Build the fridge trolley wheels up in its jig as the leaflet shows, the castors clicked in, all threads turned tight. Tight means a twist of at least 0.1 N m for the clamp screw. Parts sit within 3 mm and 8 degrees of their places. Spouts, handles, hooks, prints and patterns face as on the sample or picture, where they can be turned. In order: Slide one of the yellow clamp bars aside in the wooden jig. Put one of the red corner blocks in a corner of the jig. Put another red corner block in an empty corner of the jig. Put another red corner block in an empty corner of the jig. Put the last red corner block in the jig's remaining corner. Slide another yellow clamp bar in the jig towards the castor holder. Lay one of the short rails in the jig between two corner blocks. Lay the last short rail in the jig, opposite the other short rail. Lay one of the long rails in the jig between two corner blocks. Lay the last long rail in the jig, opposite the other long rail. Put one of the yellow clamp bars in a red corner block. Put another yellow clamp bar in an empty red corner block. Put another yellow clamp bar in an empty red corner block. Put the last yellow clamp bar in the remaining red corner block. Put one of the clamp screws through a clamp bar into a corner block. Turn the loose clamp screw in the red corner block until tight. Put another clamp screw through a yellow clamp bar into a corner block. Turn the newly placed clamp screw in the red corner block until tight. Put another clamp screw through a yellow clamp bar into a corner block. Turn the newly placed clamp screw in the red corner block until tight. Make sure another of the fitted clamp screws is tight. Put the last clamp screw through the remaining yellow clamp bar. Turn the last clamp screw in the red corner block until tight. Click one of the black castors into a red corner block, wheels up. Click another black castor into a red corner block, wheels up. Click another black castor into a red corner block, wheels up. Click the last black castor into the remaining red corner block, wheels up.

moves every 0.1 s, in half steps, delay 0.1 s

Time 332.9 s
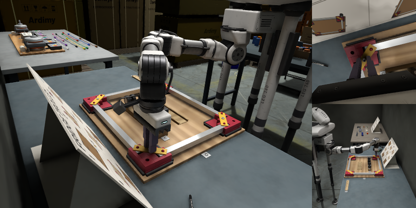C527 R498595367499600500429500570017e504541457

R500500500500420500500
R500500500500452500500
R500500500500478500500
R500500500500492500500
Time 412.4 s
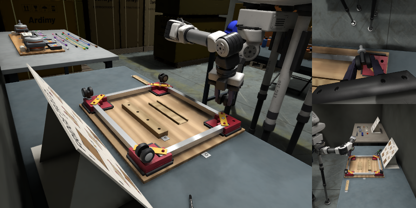C527 R566586426511598517585500448037e524532500

R484494483461448517500
R486494483460448513500
R490494482459446509500
R492494483458446503500
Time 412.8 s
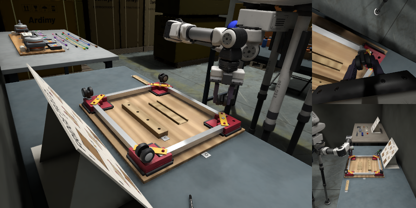C527 R563585422498599489599501484037e523537511

R492492483457448499500
R494490483456448495500
R499490484458446493500
R501490485459446488500
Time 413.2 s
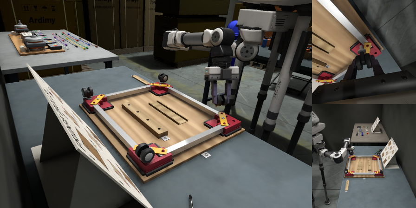C527 R561583419509591460597501523037e524555525

R499490488462448484500
R500490492470458486500
R501494496479470488500
R502496498489484494500
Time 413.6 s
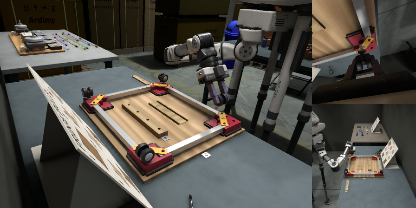C527 R561581417534577446584501554037e528572531

hold
hold
hold
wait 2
Re496472511
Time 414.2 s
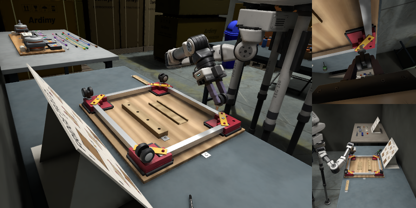C527 R562581417538575445581501558037e528574531

Re495452515
Re496454519
hold
R500502500
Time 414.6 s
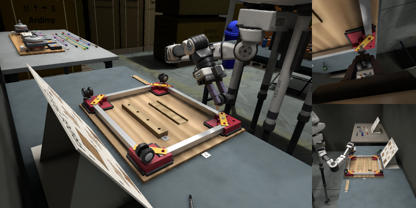C527 R562581417538575446581501558037e527566534

hold
hold
R515500493
R531504483
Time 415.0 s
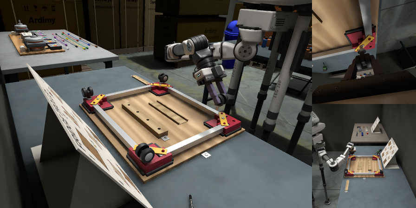C527 R562581417538575445581501558037e527566533

R555510470502500498500
R570514463
R559518469
R537518482
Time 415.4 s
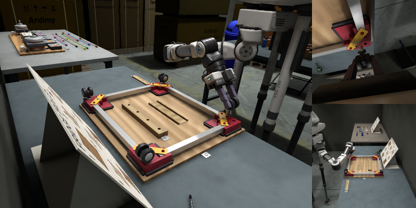C527 R574583410538575446581500558037e524564524

R515516493
R503510497
R500508500
R500508500
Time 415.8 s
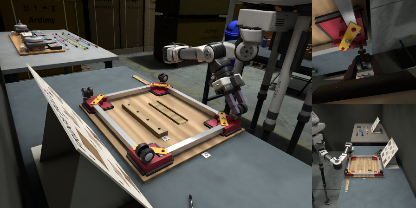C527 R577586408538575446581500558037e524565523

R500508500
R500508500
R500510500
R500512502
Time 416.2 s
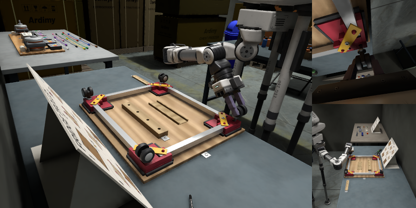C527 R577588408538575446581500558037e525566523

hold
R500512500
R500512500502500502500
hold
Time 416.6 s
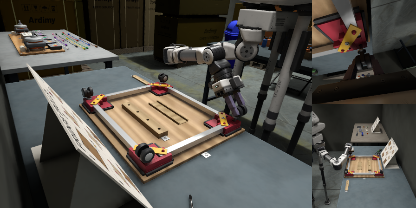C527 R577588408538574445581501558037e525566524

hold
R498504500
R498496500
R491492504
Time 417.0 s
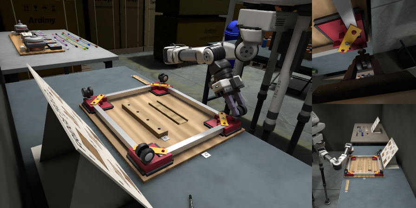C527 R577588408538575445581501558037e525566523

R484488510
R480488512
R478490511
R478492511
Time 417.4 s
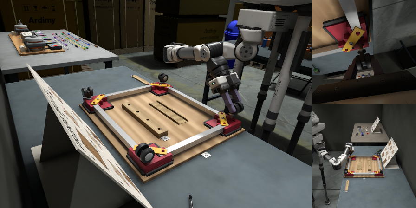C527 R573585411538575446581501558037e525565526

R478492511
R480492510
R480492512
R480492512
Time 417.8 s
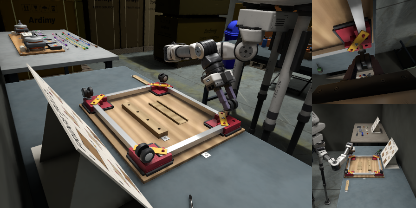C527 R568584413538575446581501558037e526565530

R478492511
R480492510
R480490510
R482492510
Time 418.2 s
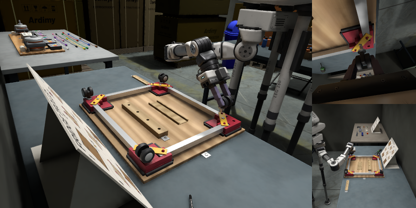C527 R564582415538575446581501558037e527565533

R484494510
R489496506
R496498501
hold
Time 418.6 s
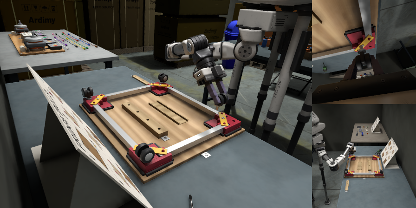C527 R561581417538575446581501558037e527565534

hold
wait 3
R515502493
R531504483
R555510470
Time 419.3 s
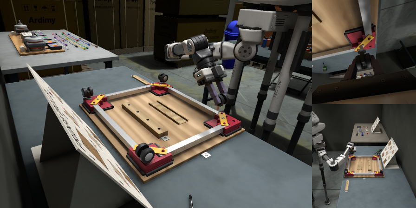C527 R564581415538575446581501558037e526564532

R568514463
R557518469
R537518482
R517514492
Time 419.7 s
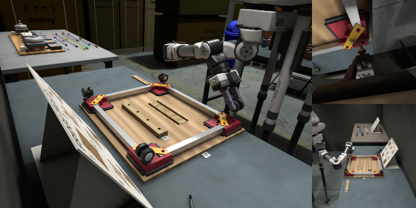C527 R576585409538575446581501558037e524563523

R503512497
R500510500
R500508500
R500506500
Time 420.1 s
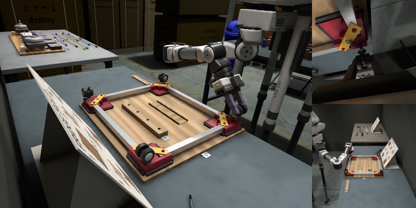C527 R577587408538575446581501558037e524564523

R500508500
R500510500
R500510500
R500512500
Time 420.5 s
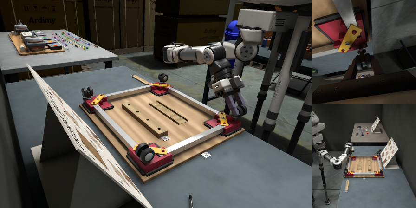C527 R577588408538574445582501558037e524565524

hold
hold
R498502500
R495494503
R487490507
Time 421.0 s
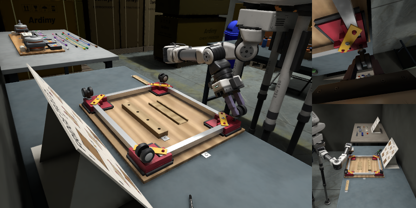C527 R576588408538575446581501558037e524565524

R480486512
R476488513
R476490513
R476490513
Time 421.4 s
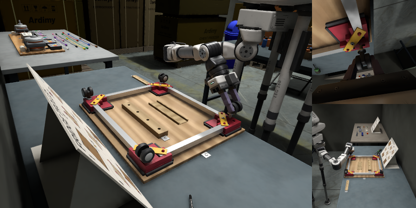C527 R572585411538575446581501558037e525564527

R476490511
R476490511
R476492513
R476490513
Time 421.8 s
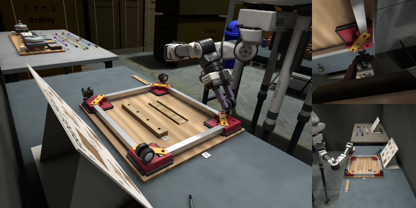C527 R567583414538575446581501558037e526564531

R476490513
R478492513
R482492510
R489494504
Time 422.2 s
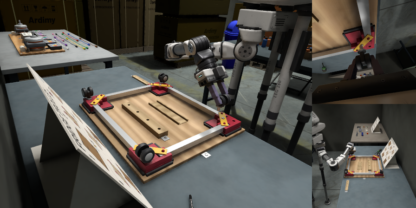C527 R562581416538575446581501558037e527564534

hold
hold
hold
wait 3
R515502493
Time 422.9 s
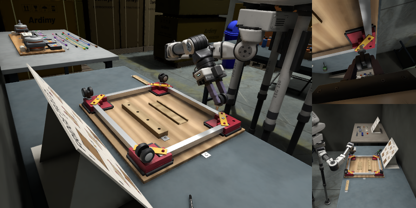C527 R561581417538575446581501558037e527564534

R531506483
R555510472
R568514465
R557516469
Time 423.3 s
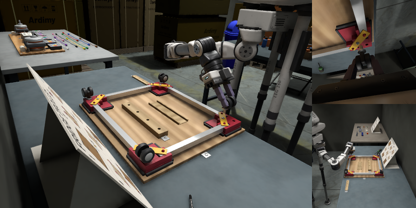C527 R572583411538575446581501558037e525562527

R535518482
R515516493
R504512499
R500508500
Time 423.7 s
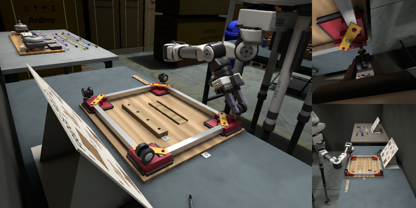C527 R577586409538575446581501558037e524563524

R500506500
R500508500
R500510500
R500510500
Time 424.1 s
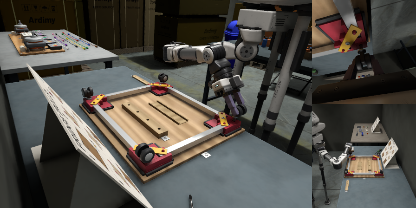C527 R577588409538575446581501558037e524564524

R500508500
R500506500
hold
hold
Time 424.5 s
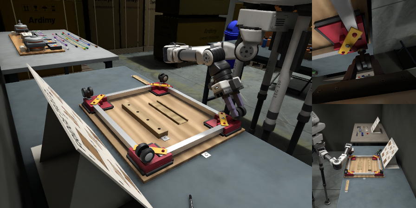C527 R577589409538575446581501558037e525564524

hold
R500504500
R500508500
R500510500
R500510500500500500513
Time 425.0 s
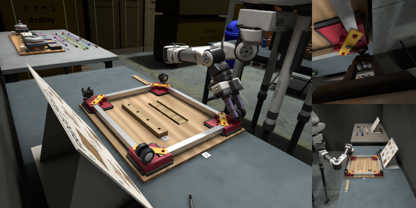C527 R577591409538575446581501558037e525565524

hold
R500502500
hold
hold
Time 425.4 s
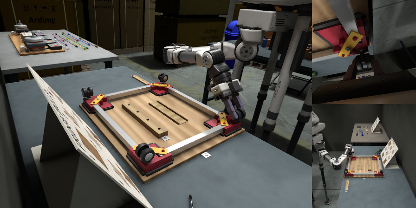C527 R577592409538575446581501558050e525566524

hold
hold
R498502502509500506500
R499504504519500512500
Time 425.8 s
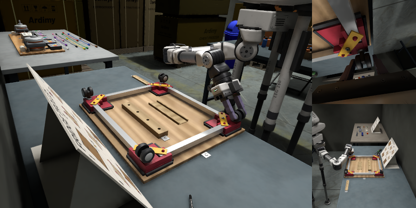C527 R576592409537577447581501558050e524564523

R497504505529500520500e484430444
R495504507536500525500
R495504507538500527500
R495506507538500527500
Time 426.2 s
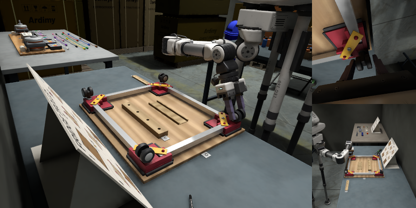C527 R576592410522592468581501558050e522547510

R495506507540500526500
R493506508538500527500
R495504507532500524500
R497502505524500517460
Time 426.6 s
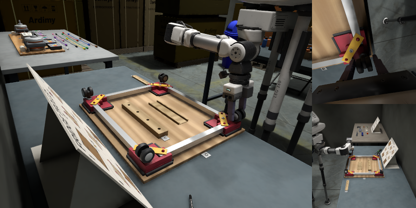C527 R575594411504600493581500558050e525533492

R497500503514500509460
R498500502505500503460
hold
R500502500500500500500
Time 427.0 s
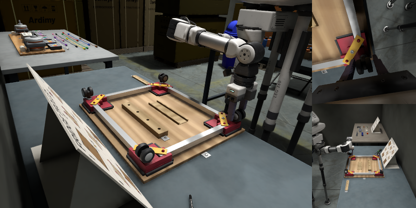C527 R575594412500600500581500558039e526530488

R500500500500500500461
hold
hold
R502508500
R502516500
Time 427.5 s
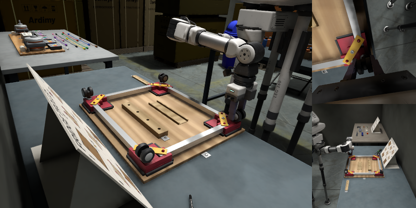C527 R575594412499600499581501558037e526530488

R502522498
R502526500
R502528500
hold
hold
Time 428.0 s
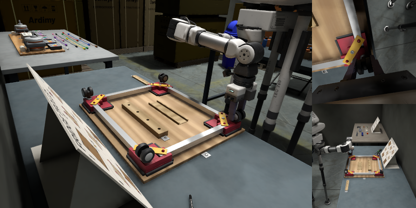C527 R575594412499600499581501558037e526531489

hold
R502522500
R502518500
R502512500
R502504500
R502500500
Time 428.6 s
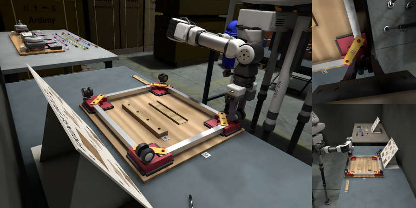C527 R575594412500600499581501558037e526531489

R502496500
hold
hold
R502498500
R502500500502500500513
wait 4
